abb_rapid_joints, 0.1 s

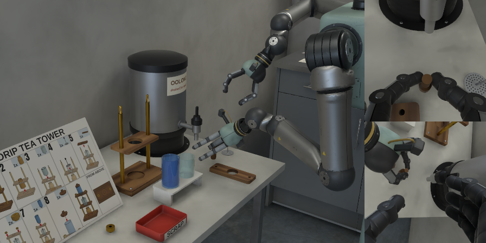R joints 95 42 -100 135 -51 -29 158, 463 -13 1013, 43 49 -76, 83 13 55, 54, tips 0 -37 145, 23 35 146, 0 35 147, -23 35 147. L joints -15 3 -32 119 33 -52 72, 495 66 832, 73 -14 -66, -19 -98 -1, 7, tips 0 15 145, 23 -97 133, 0 -10 146, -23 -93 137. Torso joints 760. Base. Camera -279 1543 1594, 49 -79 -37, -85 -53 1
T_ROB_R: MoveAbsJ [95.4,42.1,-100.3,135.4,-50.6,-28.6,157.7], vmax, fine, tool0;
T_ROB_R: g_MoveTo 54.4;
T_ROB_R: Set_thumb [0.0,-37.2,144.6];
T_ROB_R: Set_index [23.0,35.1,146.4];
T_ROB_R: Set_middle [0.0,34.9,146.7];
T_ROB_R: Set_ring [-23.0,34.9,146.7];
T_ROB_L: MoveAbsJ [-15.2,2.8,-32.0,119.4,33.2,-52.4,72.2], vmax, fine, tool0;
T_ROB_L: g_MoveTo 7.1;
T_ROB_L: Set_thumb [0.0,15.3,144.5];
T_ROB_L: Set_index [23.0,-97.5,133.2];
T_ROB_L: Set_middle [0.0,-9.5,146.2];
T_ROB_L: Set_ring [-23.0,-93.3,137.0];
Set_torso [760.2];
Set_base [0.0,0.0,0.0];

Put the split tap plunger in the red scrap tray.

T_ROB_R: MoveAbsJ [95.3,42.1,-100.3,135.4,-50.6,-28.7,157.7], vmax, fine, tool0;
T_ROB_R: g_MoveTo 54.3;
T_ROB_R: Set_thumb [0.0,-37.8,144.4];
T_ROB_R: Set_index [23.0,35.7,146.2];
T_ROB_R: Set_middle [0.0,35.2,146.7];
T_ROB_R: Set_ring [-23.0,35.2,146.7];
T_ROB_L: MoveAbsJ [-16.9,2.1,-36.7,124.5,49.8,-51.4,61.9], vmax, fine, tool0;
T_ROB_L: g_MoveTo 0.0;
T_ROB_L: Set_thumb [0.0,6.0,141.0];
T_ROB_L: Set_index [23.0,-91.5,138.2];
T_ROB_L: Set_middle [0.0,5.5,139.7];
T_ROB_L: Set_ring [-23.0,-90.3,139.0];
Set_base [0.1,0.1,0.0];
